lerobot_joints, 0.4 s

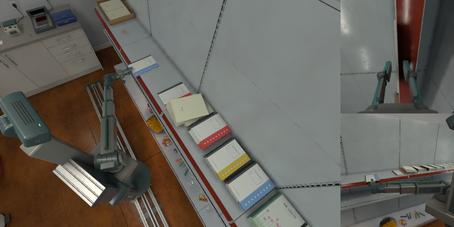R joints -45 89 131 131 -89 -70 1, 769 413 2, 91 -42 -2, -2 1 -100, 29. Torso joints 679. Base. Camera 93 -460 1115, 39 25 -89, 55 -83 1
{"j1.pos": -44.9, "j2.pos": 89.0, "j3.pos": 131.5, "j4.pos": 131.5, "j5.pos": -89.0, "j6.pos": -69.9, "j7.pos": 0.6, "grip.pos": 30, "t1.pos": 679.2, "forward.pos": 0.0, "left.pos": 0.0, "turn_left.pos": 0.0}

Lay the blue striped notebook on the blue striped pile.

{"j1.pos": -44.4, "j2.pos": 89.1, "j3.pos": 128.9, "j4.pos": 128.9, "j5.pos": -89.0, "j6.pos": -69.0, "j7.pos": 0.5, "grip.pos": 0, "t1.pos": 679.2, "forward.pos": 0.0, "left.pos": 0.1, "turn_left.pos": 0.0}
